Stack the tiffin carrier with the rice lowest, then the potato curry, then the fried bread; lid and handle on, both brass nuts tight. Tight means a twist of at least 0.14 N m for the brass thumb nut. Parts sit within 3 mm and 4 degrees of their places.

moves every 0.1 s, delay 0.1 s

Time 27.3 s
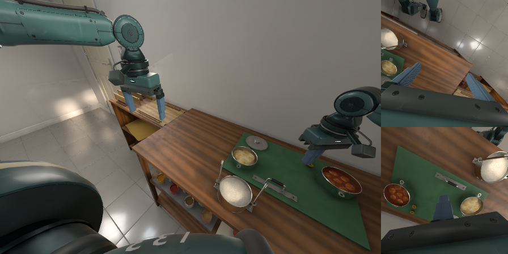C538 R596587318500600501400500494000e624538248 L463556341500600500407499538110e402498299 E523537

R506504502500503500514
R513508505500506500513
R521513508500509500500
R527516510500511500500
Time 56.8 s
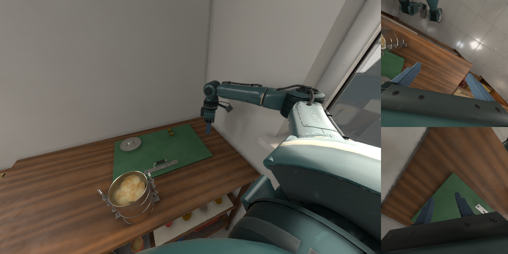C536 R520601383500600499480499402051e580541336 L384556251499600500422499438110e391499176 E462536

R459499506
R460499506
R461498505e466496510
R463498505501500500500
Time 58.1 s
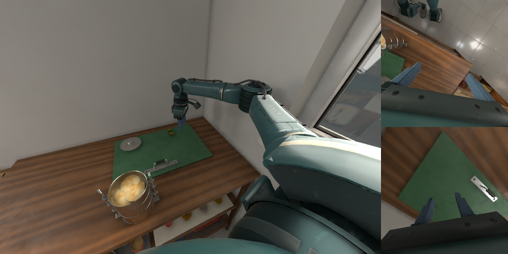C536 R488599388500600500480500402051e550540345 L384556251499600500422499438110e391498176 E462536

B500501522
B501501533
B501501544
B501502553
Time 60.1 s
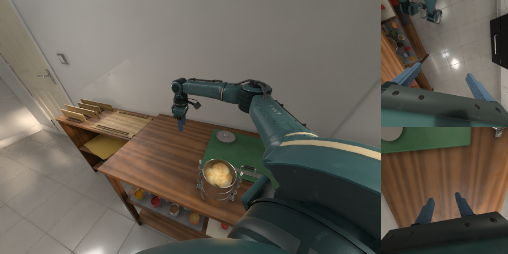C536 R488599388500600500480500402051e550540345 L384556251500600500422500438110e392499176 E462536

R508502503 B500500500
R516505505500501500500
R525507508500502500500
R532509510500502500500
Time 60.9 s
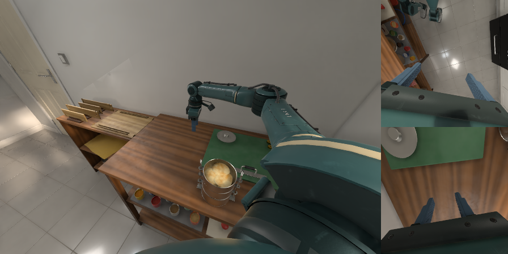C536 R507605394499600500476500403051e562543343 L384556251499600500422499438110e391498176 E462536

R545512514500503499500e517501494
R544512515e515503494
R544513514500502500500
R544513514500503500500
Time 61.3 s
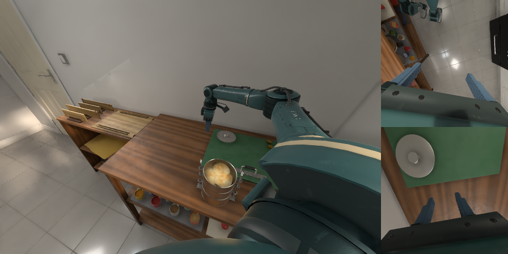C536 R527610401500600500472500404051e570544340 L384556251499600500422499438110e391498176 E462536

R544512514500503500500
R542511514501503500500
R537510512501503500500
R531509510
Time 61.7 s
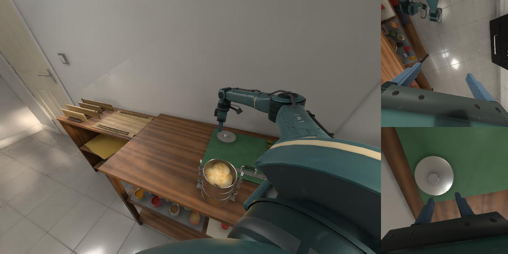C536 R546616407500600500468500405051e574547339 L384556251499600500422499438110e391499176 E462536

R523507508500501499500
R516504505
R508502502500501500500
hold
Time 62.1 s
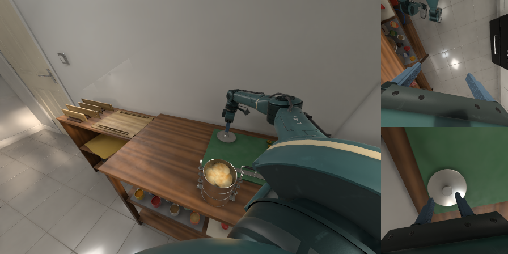C536 R557619411500600500466500406051e573549339 L384556251499600500422499438110e391498176 E462536

hold
hold
hold
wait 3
R498508497
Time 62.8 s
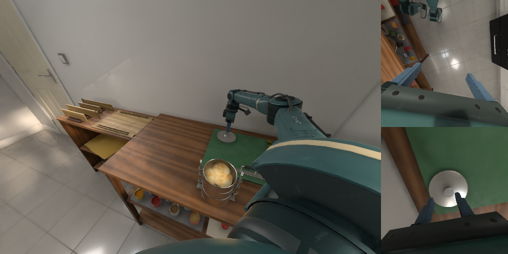C536 R558619411500600500466500406051e573549339 L384556251499600500422499438110e391498176 E462536

R496516494
R497519494
R498518496
R499516498
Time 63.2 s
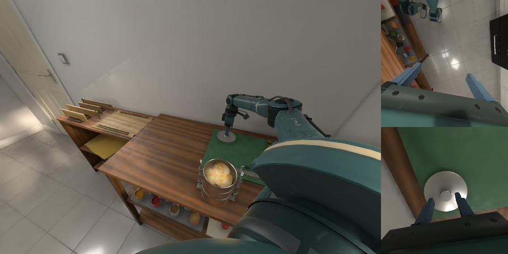C536 R556626409500600500465500406051e574551338 L384556251499600500422499438110e391498176 E462536

R499514500
R500508500
hold
hold
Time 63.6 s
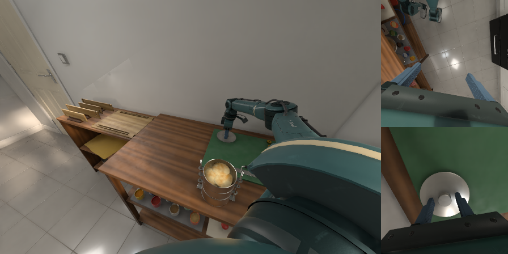C536 R556630409500600500466500406051e572553339 L384556251499600500422499438110e391498176 E462536

R500500500
R500500500500500500460
R500500500500500500460
R500500500500500500460
R500500500500500500460
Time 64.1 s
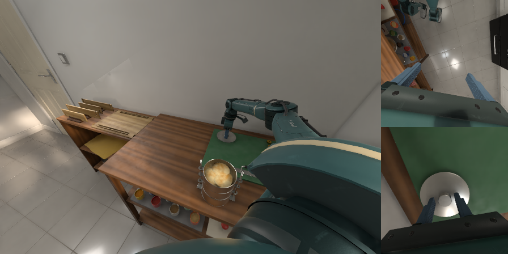C536 R556630409500600500466500406042e572553339 L384556251499600500422499438110e391498176 E462536

R500500500500500500467
hold
hold
hold
R500491500
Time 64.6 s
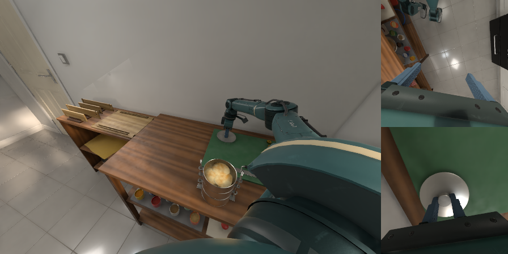C536 R556630409500600500465500406029e572553339 L384556251499600500422499438110e391498176 E462536

R499481499
R496471496e512483496
R492465491
R484465482500499500500
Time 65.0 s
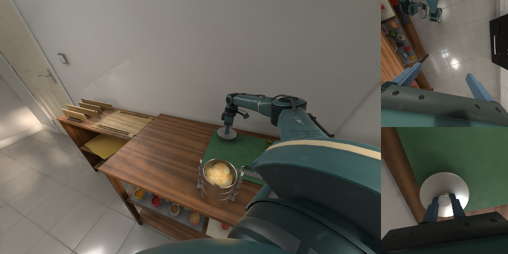C536 R555621407500600500466500406029e575549338 L384556251499600500422499438110e391498176 E462536

R475468474500498500500
R471471469500498500500
R470472468499498500500
R470472467499498500500
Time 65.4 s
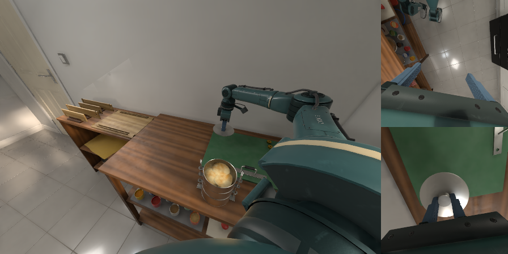C536 R544607396500600501468501405029e585544333 L384556251499600500422499438110e391498176 E462536

R470473467499498500500
R470472467499498501500
R469473467499498501500
R469474467499498500500
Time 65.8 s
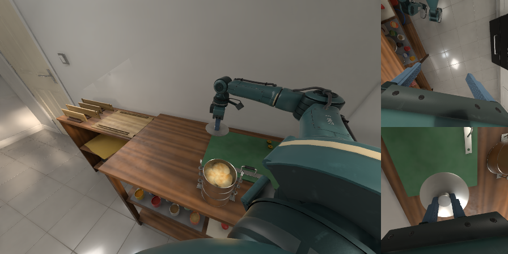C536 R532595381500600501471501404029e588542331 L384556251499600500422499438110e391498176 E462536

R468476466499498500500e493492504
R468480466499498500500
R468484466499498500500
R469488467500498500500
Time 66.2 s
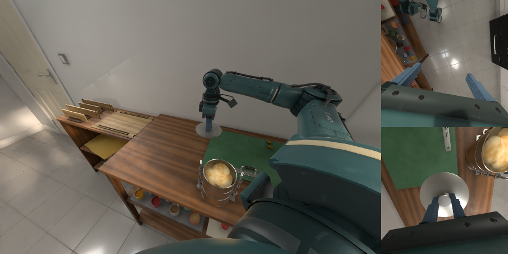C536 R518585366500600501474501404029e586539332 L384556251499600500422499438110e391499176 E462536

R471492468500498500500
R473495471
R475498473499499501500e484495508
R481499479499498501500e487495506
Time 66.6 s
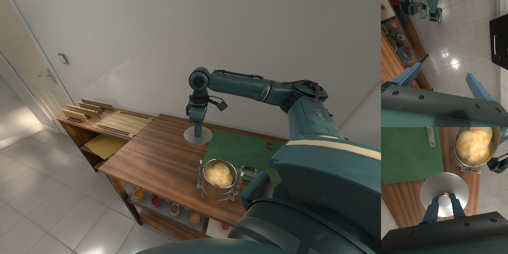C536 R506582352500600501476501403029e579538336 L384556251499600500422499438110e391499176 E462536

R487499486e491496504
R493500492
R498500498500500500500
hold
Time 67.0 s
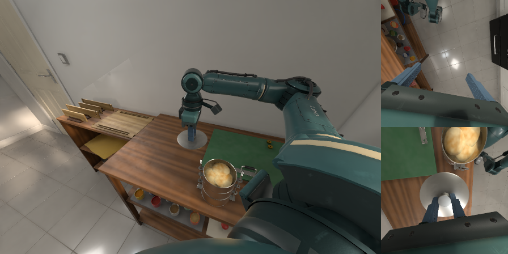C536 R501582347500600500477500403029e575536338 L384556251499600500422499438110e391498176 E462536

hold
B499500499
B491502494
B477506485
B462511477
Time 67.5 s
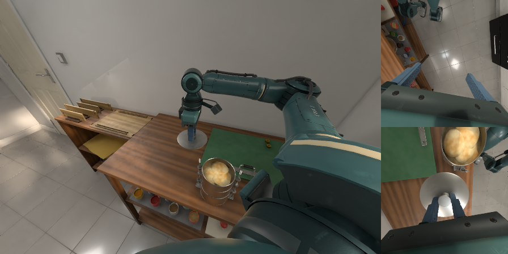C536 R501582346500600500477500403029e575536339 L384556251500600499422499438110e392498176 E462536

B453513471
B453513470
B459511474
B472508482
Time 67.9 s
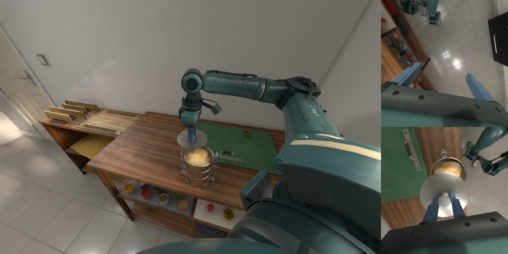C536 R501582347499600501477500403029e573536341 L384555251499600500422499438110e391498178 E462536

B488504492
hold
hold
hold
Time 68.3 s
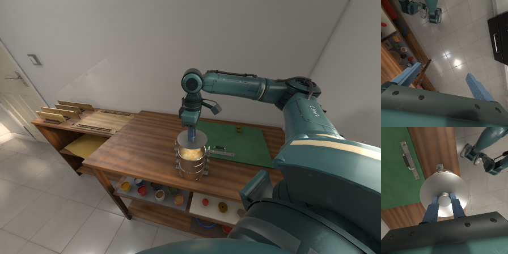C536 R501582347500600500477500403029e576536337 L384556251499600500422499438110e392498176 E462536

hold
hold
hold
hold
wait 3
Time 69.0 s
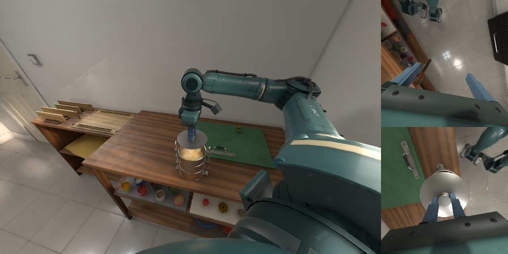C536 R501582347500600500477500403029e575536338 L384556251499600500422499438110e391498176 E462536

R500507500
R500516500
R500522500
R501525500
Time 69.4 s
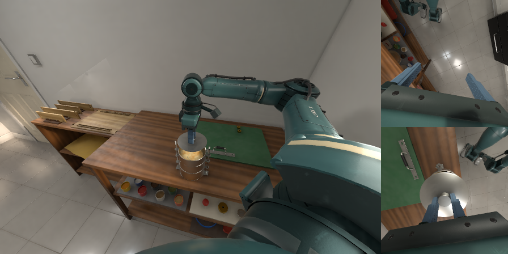C536 R501586347500600500477500403029e575537338 L384556251499600500422499438110e391498176 E462536

R501523500
R500517500
R500512500
R500509500
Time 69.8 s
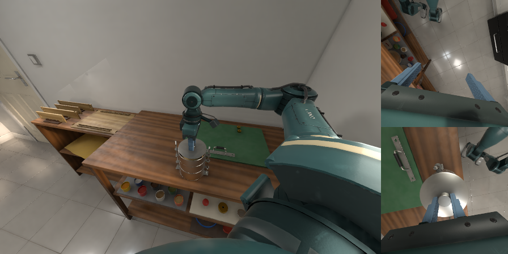C536 R501595347500600500477500403029e576540338 L384556251499600500422499438110e391498176 E462536

R500507500
R500506500
R500504500
hold
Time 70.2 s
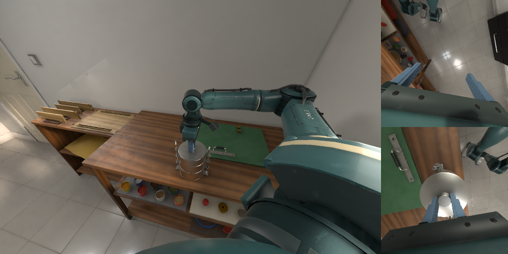C536 R501598347500600500477500403029e576541338 L384556251499600500422499438110e391499176 E462536

hold
R500500501
hold
R500500500
hold
R500500500
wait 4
R500500500500500500514
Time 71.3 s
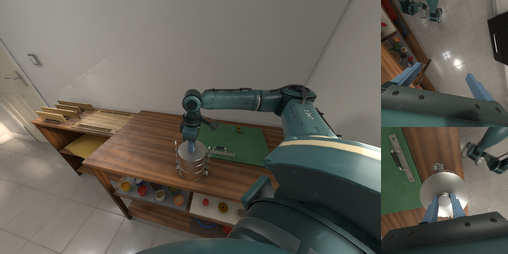C536 R501598347500600500477500403029e576541338 L384556251499600500422499438110e391498176 E462536

R500500500500500500513
hold
hold
R500496500
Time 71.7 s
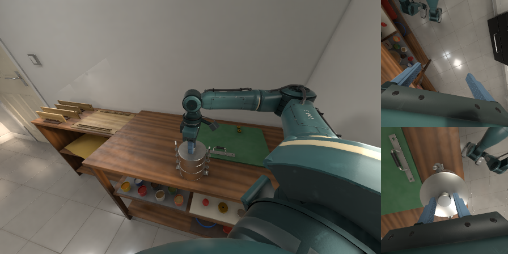C536 R501598347500600500477500403042e576541338 L384556251499600500422499438110e391498176 E462536

R500489500
R503481502
R508474506
R517480513500500500490
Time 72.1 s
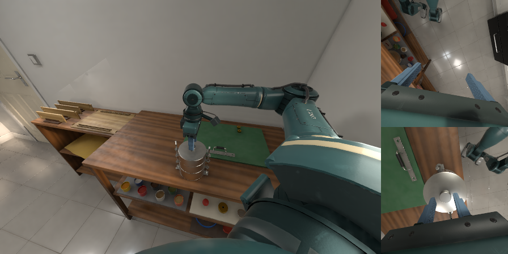C536 R502592348500600500477500403042e576540338 L384556251499600500422499438110e391498176 E462536

R530497522
R539510528
R541513529
R540515529
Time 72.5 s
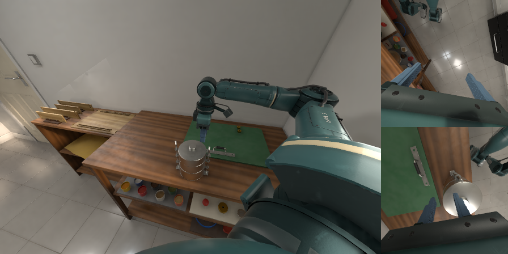C536 R516591358499600500477500403039e585540333 L384556251499600500422499438110e391498176 E462536

R539518528
R536524526
R532531523
R526535518
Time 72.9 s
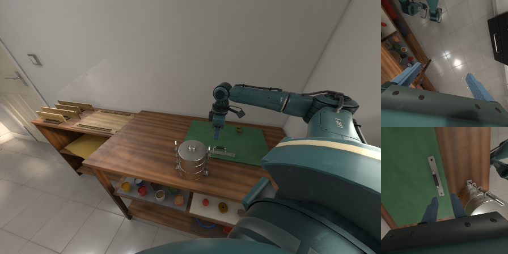C536 R532600370499600500477500403032e593542327 L384556251499600500422499438110e391499176 E462536

R518535513500499499500
R512530508
R507522505
R504514503
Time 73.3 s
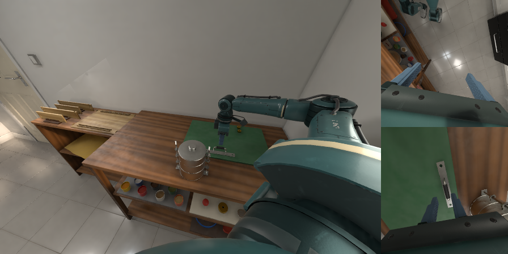C536 R539614375500600500478500402032e594544326 L384556251499600500422499438110e391498176 E462536

hold
hold
hold
hold
hold
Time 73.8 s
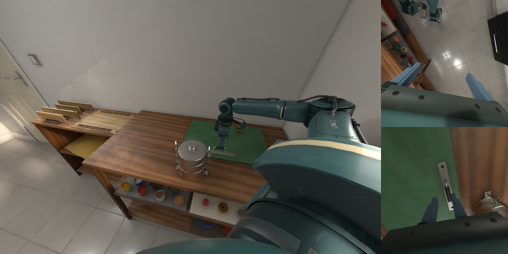C536 R540617376500600500478500402032e593545326 L384556251499600500422499438110e391498176 E462536

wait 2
R499506496
R497512493500499500500
R497515494
R498515497
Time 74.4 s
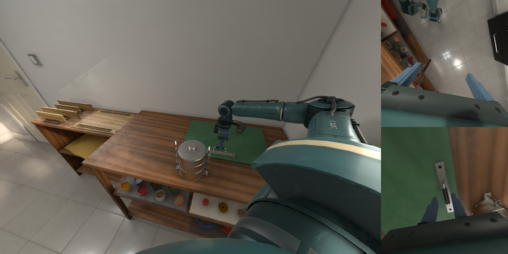C536 R539620374500600500479500402032e593545326 L384556251499600500422499438110e391498176 E462536

R499514498
R500511499
R500507500
hold
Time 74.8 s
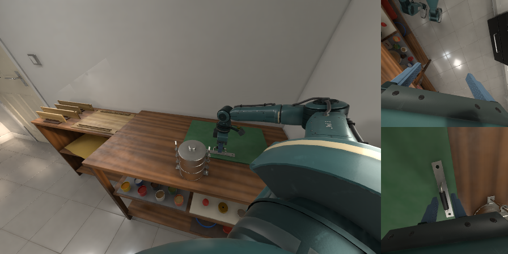C536 R539626373500600500479500402032e592546327 L384556251499600500422499438110e391498176 E462536

hold
hold
R500499500500500500468
hold
hold
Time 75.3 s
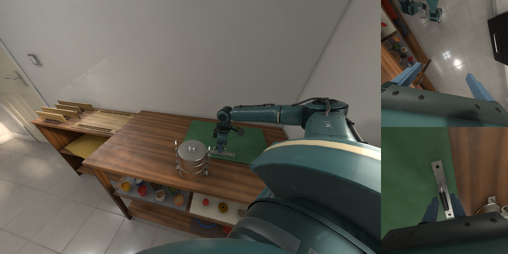C536 R538626373500600500479500402026e592546327 L384556251499600500422499438110e391498176 E462536

hold
hold
hold
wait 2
R500491500
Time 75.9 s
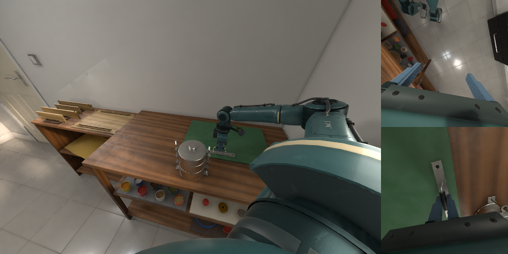C536 R538626373500600500479500402012e592546327 L384556251499600500422499438110e391498176 E462536

R500480500
R498468498
R495460494
R489455489
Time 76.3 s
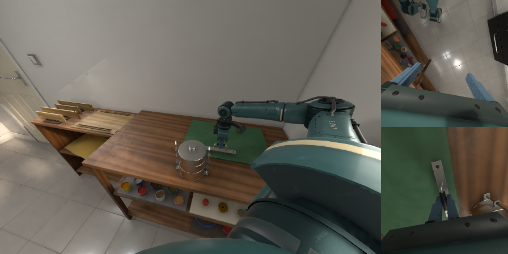C536 R538618373500600500479500402012e594545326 L384556251499600500422499438110e391498176 E462536

R484454484
R481454481500501500500
R480454479e496492503 Le500500501
R479456478
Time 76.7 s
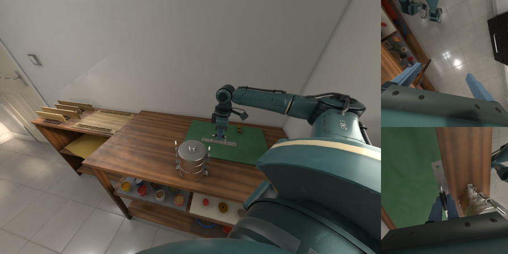C536 R532598366500600501478501402012e595543325 L384556251499600500422499438110e391498176 E462536

R477458477
R474464473
R472470471
R471479470
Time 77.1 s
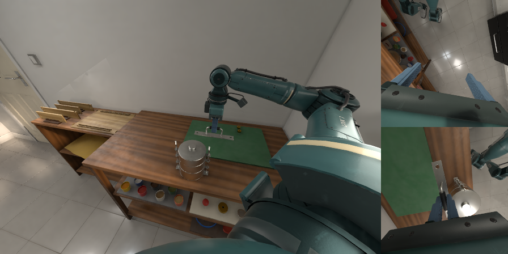C536 R523579356500600501478501402012e591539328 L384556251499600500422499438110e391498176 E462536

R470486469
R469492468500501500500e480489513
R469497467
R471499469
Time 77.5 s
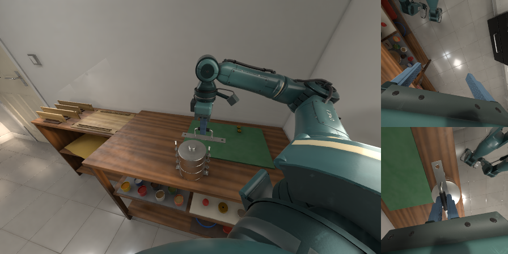C536 R510573342501600501478501403012e582535334 L384556251499600500422499438110e391498176 E462536

R474500472499500501500
R479500478
R485500484
R493500492
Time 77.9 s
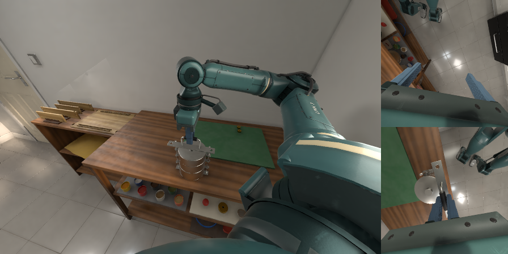C536 R499572329500600500477500403012e571532339 L384555251499600500422499438110e392498176 E462536

hold
hold
hold
hold
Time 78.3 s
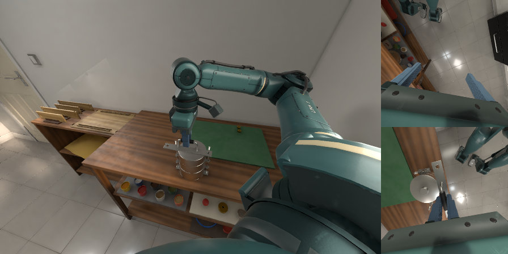C536 R497572327500600500477500403012e569532340 L384555251499600500422499438110e391498176 E462536

hold
R500499500
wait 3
R502503508
R504506516
R505509523
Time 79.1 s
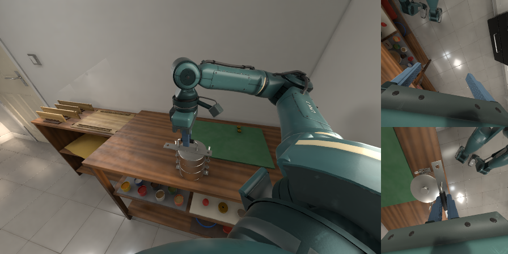C536 R497573329500600500477500403012e570532340 L384555251499600500422499438110e392498176 E462536

R506510526
R506510527
R506510527500500499500
R505508522
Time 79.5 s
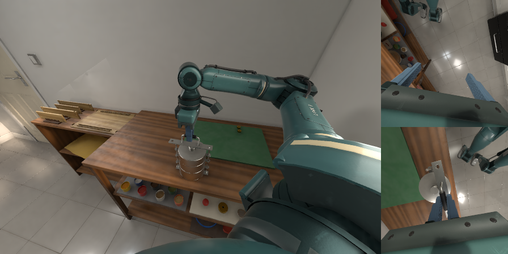C536 R499577340500600500477500403012e573535339 L384555251499600500422499438110e391498176 E462536

R504506516500500500500
R502503508
hold
hold
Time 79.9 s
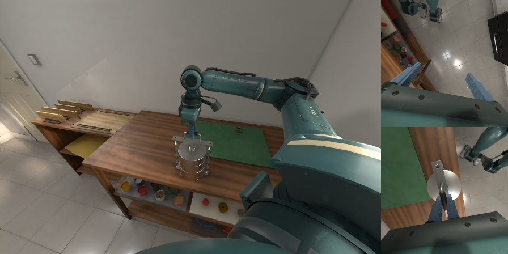C536 R501580347500600499477499403012e574537338 L384555251499600500422499438110e391498176 E462536

hold
hold
R500504500
R500509499
R500510499
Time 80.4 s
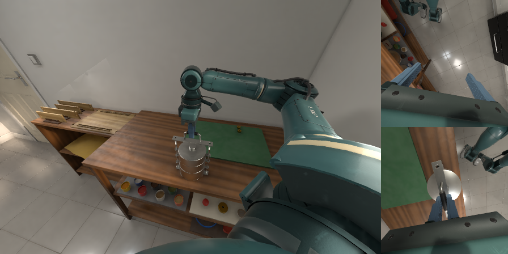C536 R501581347500600500477500403012e574537338 L384555251499600500422499438110e391498176 E462536

R500508500
R500505500
hold
hold
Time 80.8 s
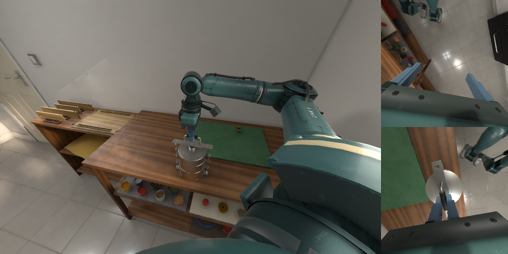C536 R501584347500600500477500403012e575538338 L384555251499600500422499438110e391498176 E462536

hold
R501503500
R501506500
R500507500
R500506500
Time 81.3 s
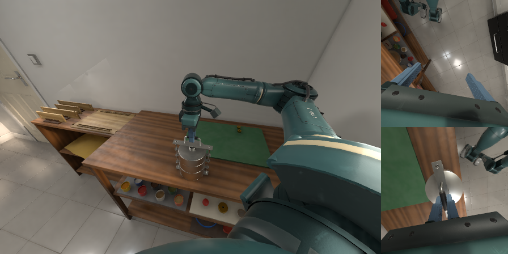C536 R501586347500600500477500403012e575539338 L384555251499600500422499438110e391498176 E462536

R500504500
hold
hold
R500500500
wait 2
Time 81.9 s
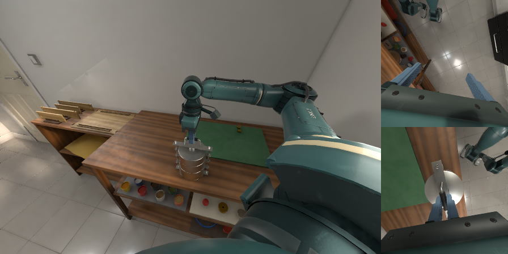C536 R501587347500600500477500403012e575539338 L384555251499600500422499438110e391498176 E462536

hold
R500500500500500500520
hold
hold
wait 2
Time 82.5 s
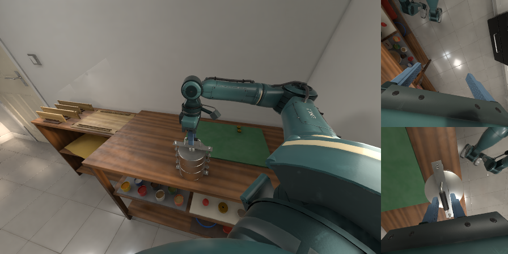C536 R501587347500600500477500403032e575539338 L384555251499600500422499438110e391498176 E462536

R500493500
R500484500
R503473502
R507465504500500500510
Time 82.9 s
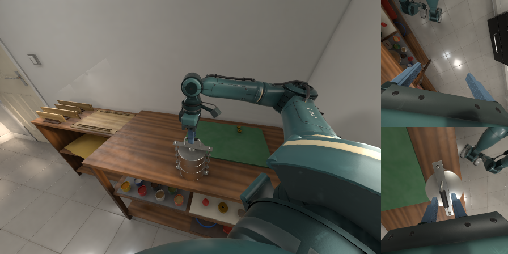C536 R501584347500600500477500403032e575538338 L384555251499600500422499438110e391498176 E462536

R519471510500507500500
R532485518500517500500
R541500522500521500500
R544512523500520499500
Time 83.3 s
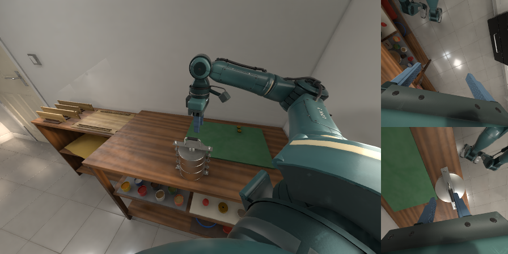C536 R509572352500600500465500406042e580536335 L384556251500600500422499438110e392498176 E462536

R544518524500520499500
R544519524500520499500
R544519523501520500500
R544519523501520500500
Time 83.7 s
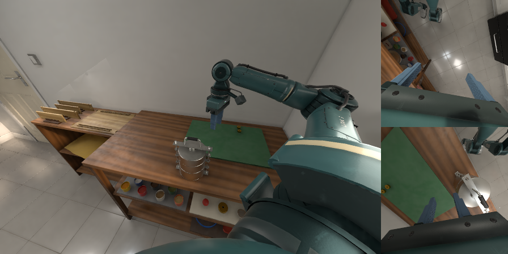C536 R529579362500600499438500421042e593540327 L384555251500600500422499438110e391498176 E462536

R545519524500520499500
R544518524500520499500
R544518524501520500500
R544519523501520500500
